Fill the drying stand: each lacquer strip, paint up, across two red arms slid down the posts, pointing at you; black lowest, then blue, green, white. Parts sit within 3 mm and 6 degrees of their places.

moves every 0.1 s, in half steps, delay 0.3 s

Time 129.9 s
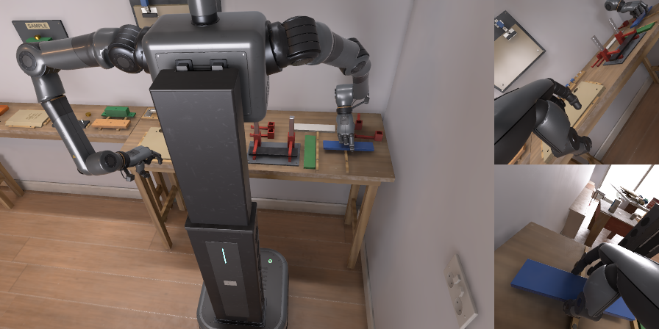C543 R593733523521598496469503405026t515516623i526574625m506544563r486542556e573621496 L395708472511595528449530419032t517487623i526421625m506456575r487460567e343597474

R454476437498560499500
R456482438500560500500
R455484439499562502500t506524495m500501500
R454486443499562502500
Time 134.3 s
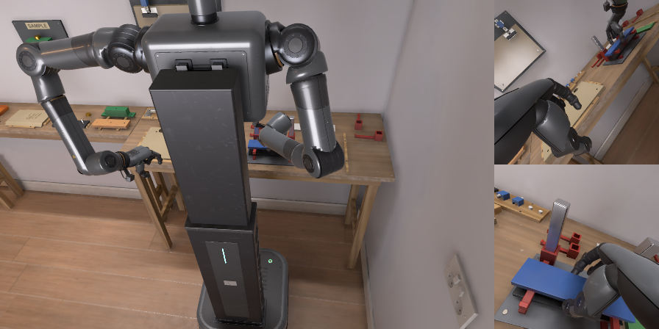C543 R509727520475597505532503595027t517516623i526574625m506545563r486542556e539652413 L395708472511595528449530419032t517487623i526421625m506456575r487460567e343597474

Rt500499500i500501500
Rt500499500i500501500
R500502500t500498500i500501500
Rt500498500i500502500
Rt500495500i500506500m500500502r500499502
R500498500t501493500i501508500m500499506r500499505
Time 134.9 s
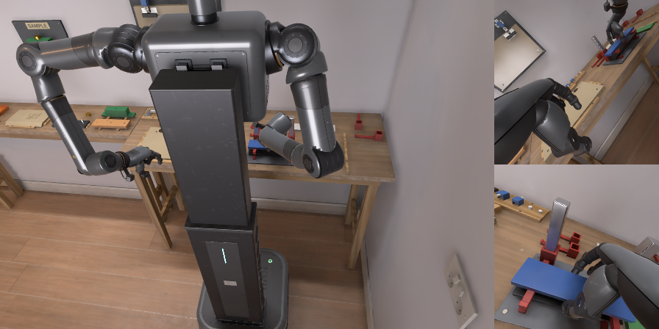C543 R509727520475597505532503595029t517514623i526576625m506545563r486542556e539652413 L395708472511595528449530419032t517487623i526421625m506456575r487460567e343597474

R504484497t500496500m500500506r500500506
R508466493m500500506r500499506
R513454473502500501500m500500505r500499505
R520448452505502503500m500499505r500499504
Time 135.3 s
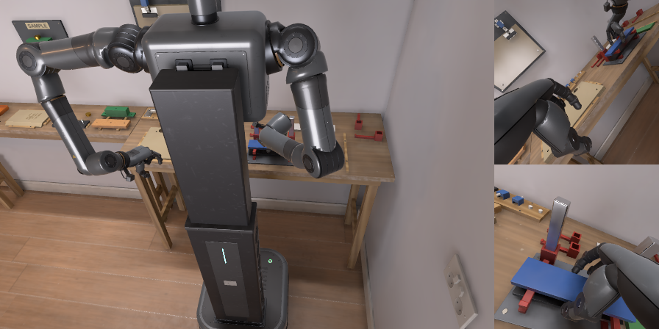C543 R509727520475597505532503595036t517510624i527581625m506545566r487541558e539652413 L395708472511595528449530419032t517487623i526421625m506456575r487460567e343597474

R541458435507512503500
R567472432507524503500
R593488453505538503500e463452441
R609496480503546504500
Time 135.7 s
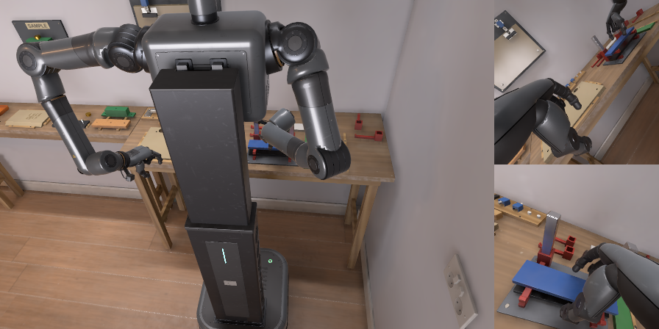C543 R512718515474596507532502595039t517508623i527584625m506544573r487540565e542646405 L395708472511595528449530419032t517487623i526421625m506456575r487460567e343597474

R618502498500550504500
R621504506500552504500
R620504507499550502500e475524517
R619504509499550502500e485530528
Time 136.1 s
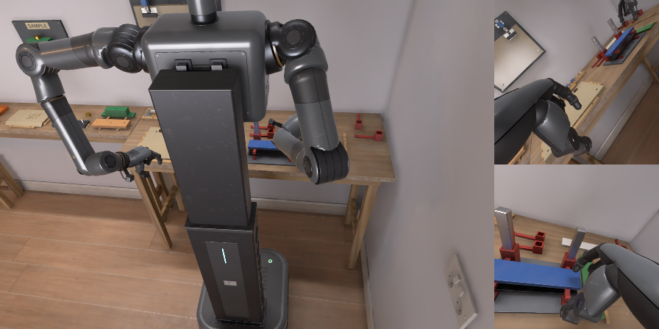C543 R534714504475595519559499581039t517508623i527584625m506544574r487540566e534637392 L395708472511595528449530419032t517487623i526421625m506456575r487460567e343597475

R618506511499552502500e488536536
R617506515501552503500e497540545
R614508520501550503500e518540550
R616510525501550503500e529540562
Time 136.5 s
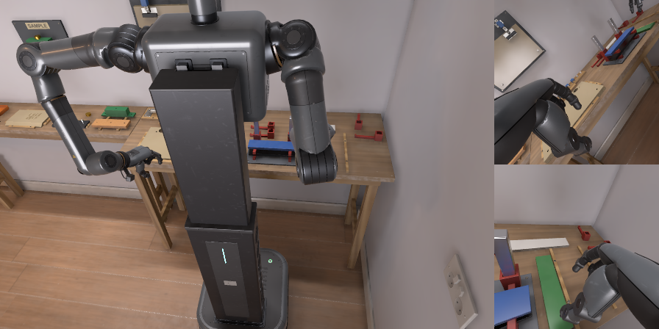C543 R557715506480595526582502557039t517508623i527584625m506544574r487540566e531640395 L395708472511595528449530419032t517487623i526421625m506456575r487460567e343597474

R615512532502548501500e523542575
R611512536502548501500e518544585
R609514542502548501500e521544596
R609516546503546499500e526538605
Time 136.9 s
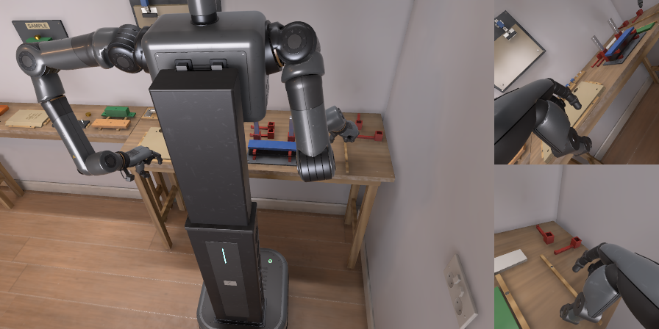C543 R582716510489594533597504523039t517508623i527584625m506544575r487540566e534649406 L395707472511595528449530419032t517487623i526421625m506456575r487460567e343597474

R601516549503544499500e530526607
R590516549503540499500e532516606
R573514543501532498500e530506591
R560512537501526498500
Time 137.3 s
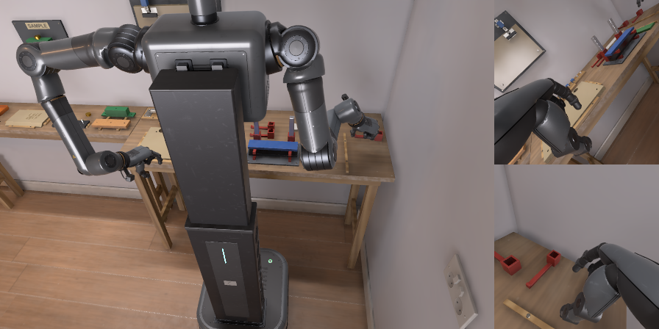C543 R606720518499593537599505488039t517508623i527584625m506544575r487540566e539657426 L395708472511595528449530419032t517487623i526421625m506456575r487460567e343597474

R540508528501518498500
R526504519501512498500
R514502509
hold
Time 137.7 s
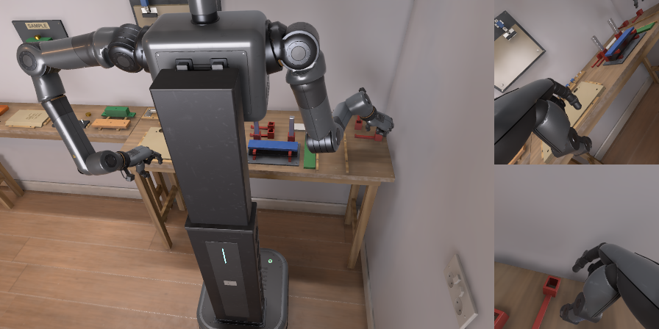C543 R623723527509593537593506464039t517508623i527584625m506544575r487540566e545659445 L395707472510595528449530419032t517487623i526421625m506456575r487460567e343597474

hold
hold
Re514496489
Re540486477
R500500500e560476471
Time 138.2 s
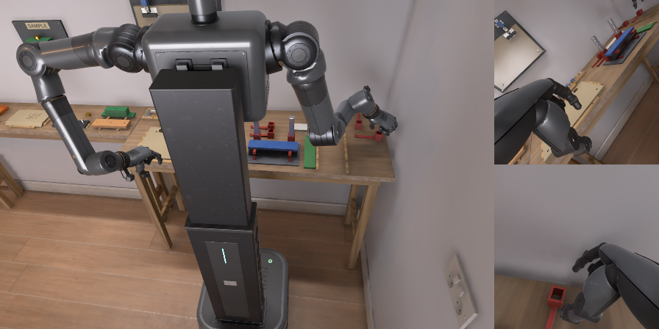C543 R627724530511592537591505459039t517508623i527584625m506544575r487540566e547659451 L395708472511595528449530419032t517487623i526421625m506456575r487460567e343597474

R498502499e566468471
Re566464478
R498502499e565460484
Re564456490
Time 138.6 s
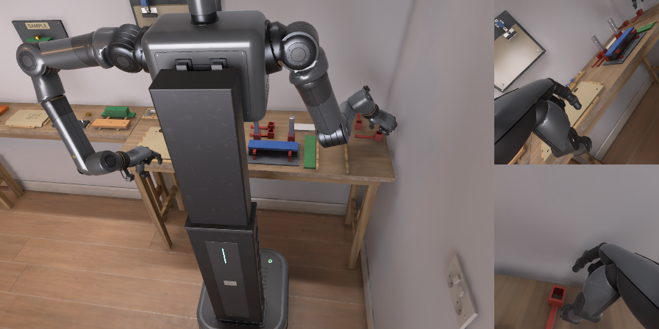C543 R627724530512592537591505459039t517508623i527584625m506544575r487540566e555656447 L395708472511595528449530419032t517487623i526421625m506456575r487460567e343597474

R498502499e562452496
R498502499501498503500e558450503
Re555448510
R500500500499500502500e551446517
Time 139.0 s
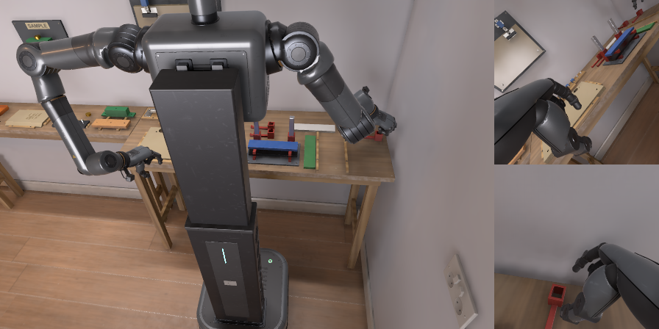C543 R627724530512592537591504458039t517508623i527584625m506544575r487540566e569647443 L395708472511595528449530419032t517487623i526421625m506456575r487460567e343597474

R499500497e547446522
R498500499e541446526
Re537446530
R501500498e530452531
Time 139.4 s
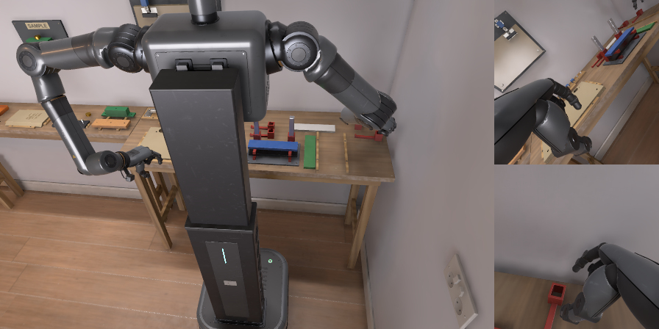C543 R627724530512592537591505459039t517508623i527584625m506544575r487540566e581636445 L395708472511595528449530419032t517487623i526421625m506456575r487460567e343597474

Re518470519
R501500498
hold
hold
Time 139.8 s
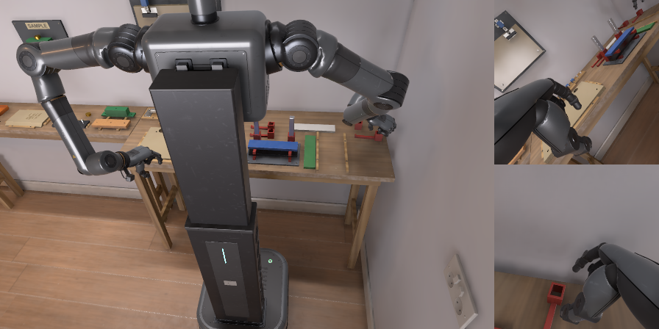C543 R627724530512592537591505459039t517508623i527584625m506544575r487540566e589625451 L395708472511595528449530419032t517487623i526421625m506456575r487460567e343597474

hold
R501518512t500503500i499495500e487524509
R505538522t500504500e471546520
R506546525499502502500i499495500e466550530
R506544525t500503500i499495500
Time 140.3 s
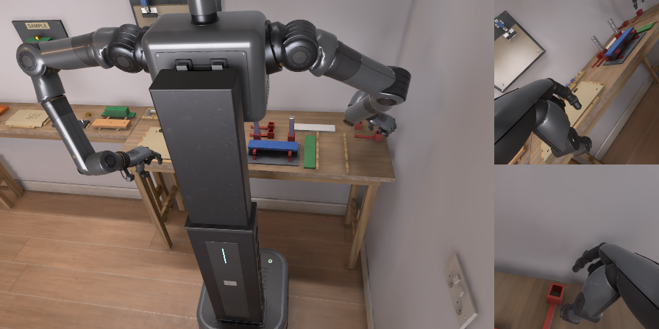C543 R627724530512592537591505459039t517508623i527584625m506544575r487540566e589624452 L395707472511595528449530419032t517487623i526421625m506456575r487460567e343597474

R503536517t500503500i499495500
R502522510t500503500i499495500
R502510505t500504500i499495500
Rt500504500i499495500
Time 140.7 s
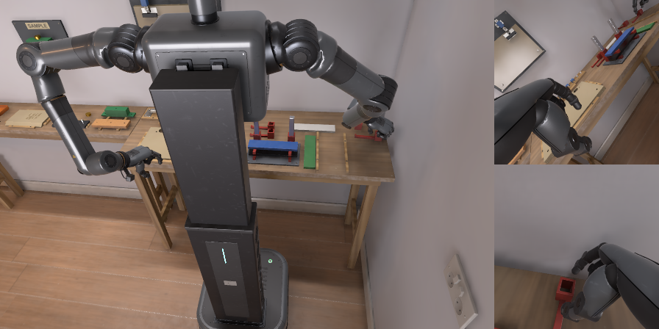C543 R628733534511592537590506458032t517512623i526578625m506544575r487540566e583633458 L395707472510595528449530419032t517487623i526421625m506456575r487460567e343597474

Rt500504500i499495500
Rt500504500i499495500
Rt500504500i499495500
Rt500504500i499495500
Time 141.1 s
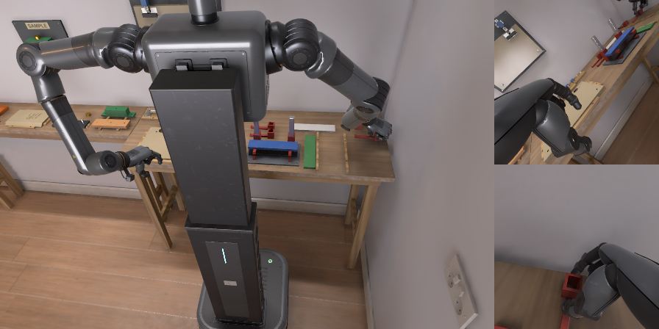C543 R628736536511592537591506458025t517516623i526572625m506544575r487540566e580636460 L395708472511595528449530419032t517487623i526421625m506456575r487460567e343597474

Rt500504500i499495500
Rt500505500i499495500
Ri499496499
Rt501512497i499488495m500500498r500500498
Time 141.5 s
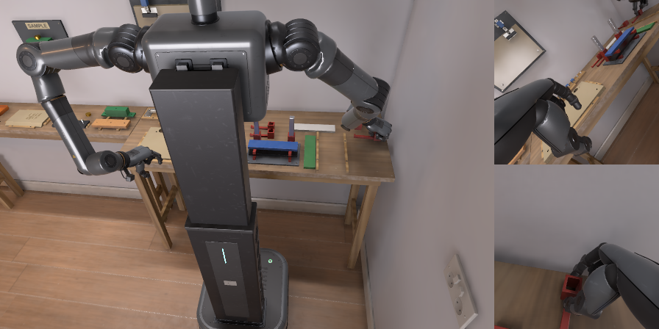C543 R628736536511592537591506458018t517520624i525566625m506544575r487540566e580636460 L395708472511595528449530419032t517487623i526421625m506456575r487460567e343597474

Rt502521494i498480491m500500497r500500497
Rt503523494i498478491m500500497
Rt503524493i498478491m500500497r500500497
Rt504523494m500500497r500500497
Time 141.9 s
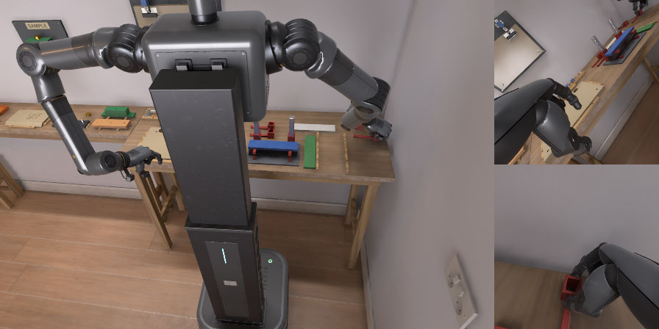C543 R628736536511592537591506458014t516523623i525563625m506544573r487540565e580636460 L395708472511595528449530419032t517487623i526421625m506456575r487460567e343597474

R498498499m500500497
R498484499m500500497r500500497
R496468498500498500500
R481450498500492500500t506523494m500500497r500501497
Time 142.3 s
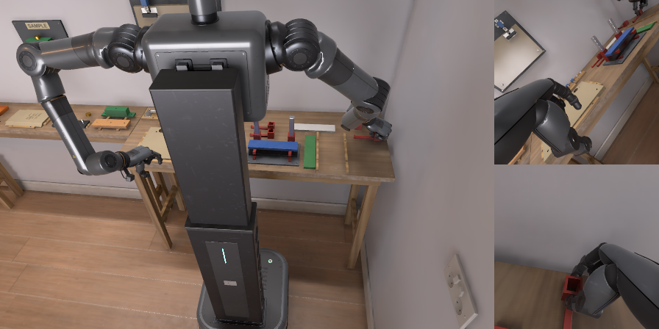C543 R628736536511592537591506458013t515524623i525563624m506544570r487541561e580636460 L395708472511595528449530419032t517487623i526421625m506456575r487460567e343597474

R459436498501484498500e528466449
R430434498501474498500
R408434499500464500500m500501498r500501499
R397440498502460501500
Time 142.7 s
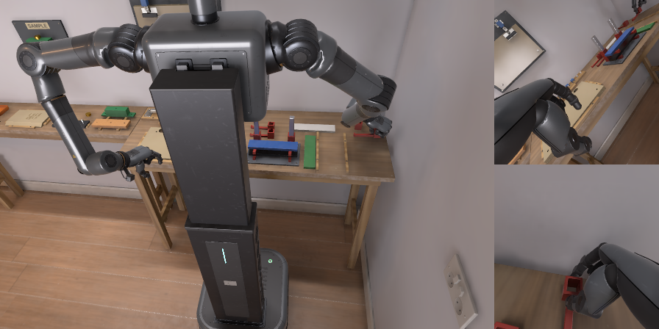C543 R626729536510592537592506460013t514524623i525562624m506544567r487541559e584632456 L395708472510595528449530419032t517487623i526421625m506456575r487460567e343597474

R392442500502458501500
R390446499501456503500e520454476
R393446499501456503500e518454484
R391446498502456501500e514460489
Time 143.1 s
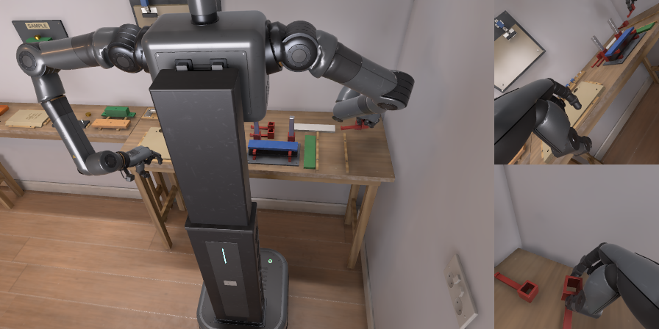C543 R608715536502592539598505483013t515523623i525562624m506545564r487542557e590623445 L395708472511595528449530419032t517487623i526421625m506456575r487460567e343597474

R390446499502456501500e511464494
R392446500501458503500e509470500
R392446500499458502500e508474502
R392452500499458502500e506482505
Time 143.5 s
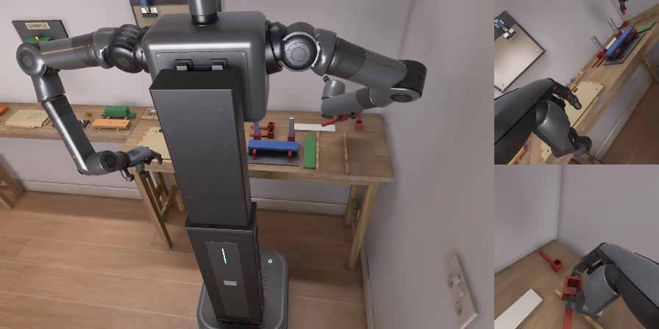C543 R584703535489592538599505515014t515523623i525562624m506545564r487542557e593614441 L395707472510595528449530419032t517487623i526421625m506456575r487460567e343597474

R389458501501456503500e502494510
R385468500501456503500t507523493r500501499e499510513
R383476501501456503500e494526517
R380484502501456503500e490538522
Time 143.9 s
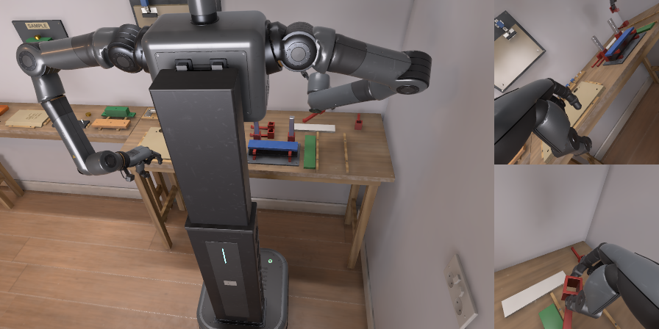C543 R557691535476592532587506549014t515523623i525562624m506545564r487542557e595608442 L395708472511595528449530419032t517487623i526421625m506456575r487460567e343597474

R381494500502456501500e485546528
R389502501502460501500
R398508501501462503500
R414510500501468503500
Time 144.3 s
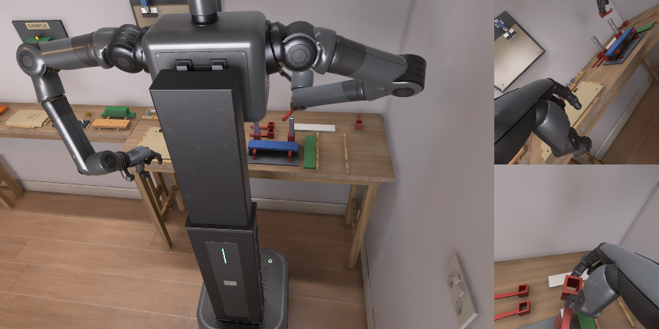C543 R534687535467591524569506572014t517523623i525563624m506545564r486543556e594614445 L395707472510595528449530419032t517487623i526421625m506456575r487460567e343597474

R431510501499474502500e482530529
R452508500499482502500e488518525
R467506500499488502500
R485504500
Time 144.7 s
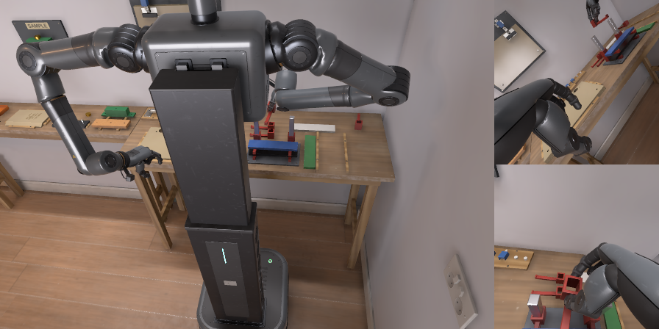C543 R511688535461591515546505588014t517523623i525563624m506545564r486543556e589625452 L395708472511595528449530419032t517487623i526421625m506456575r487460567e343597474

hold
hold
hold
R490502502
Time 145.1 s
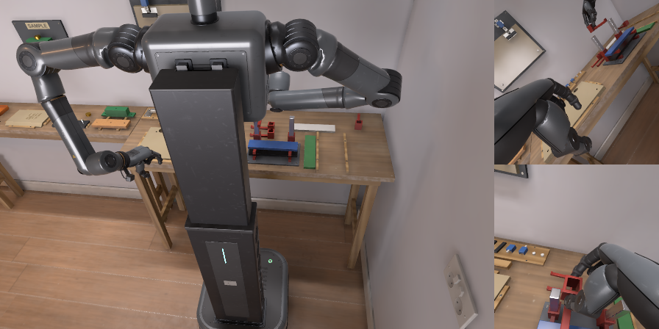C543 R503689535459591510537506593014t517523623i525563624m506545564r486543556e587628456 L395708472511595528449530419032t517487623i526421625m506456575r487460567e343597474

R480504506499498497500
R472508509497498496500
R472514509497498496500
R480520504
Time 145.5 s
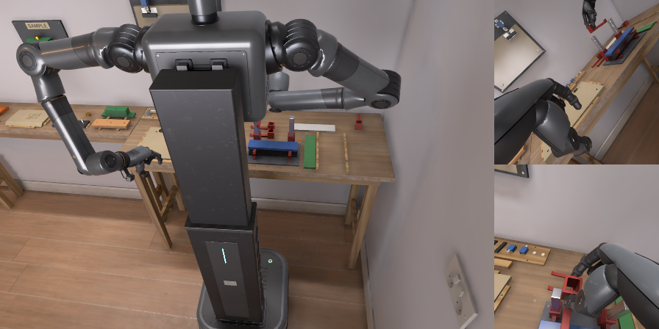C543 R502690535459591510537506593014t517523623i525563624m506545564r486543556e586629456 L395707472510595528449530419032t517487623i526421625m506456575r487460567e343597474

R490522502
R498522499
R501516498
R500508500
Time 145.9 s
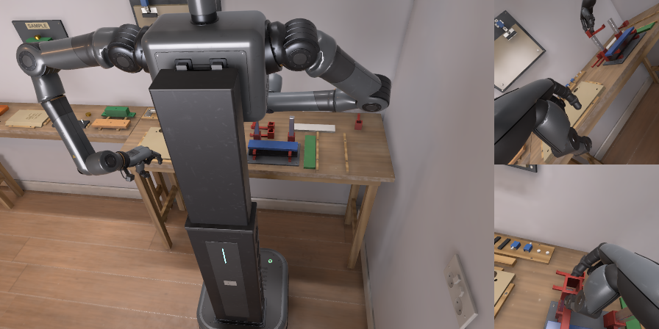C543 R497693537461592508536507593014t517523623i525563624m506545564r486543556e582634460 L395708472511595528449530419032t517487623i526421625m506456575r487460567e343597474

R500504500
hold
hold
R501510498e500500504
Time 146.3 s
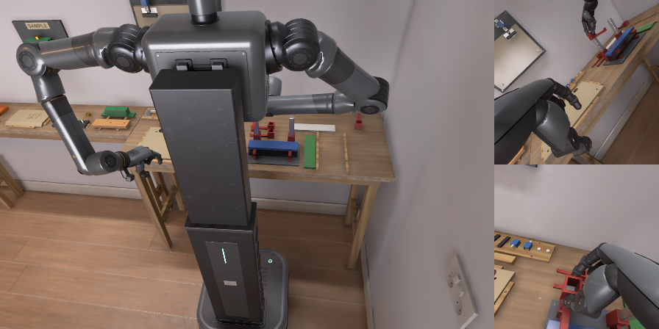C543 R497696537461592508536507593014t517523623i525563624m506545564r486543556e581635459 L395708472511595528449530419032t517487623i526421625m506456575r487460567e343597474

R501526498e496504503
R500542500
R500552500
R503554499
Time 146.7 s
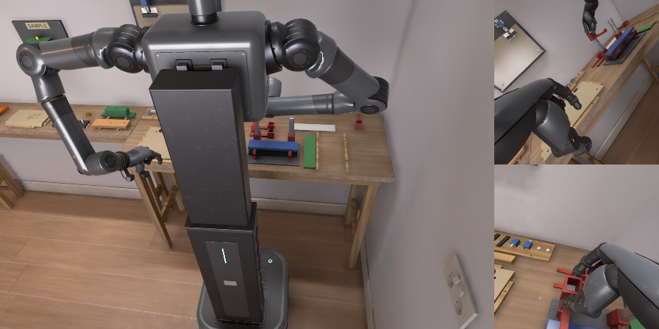C543 R497698537461592509536506593014t517523623i525563624m506545564r486543556e581636459 L395708472511595528449530419032t517487623i526421625m506456575r487460567e343597474

R501550498
R501544498t503523493
R501536498e490508502
R501526498
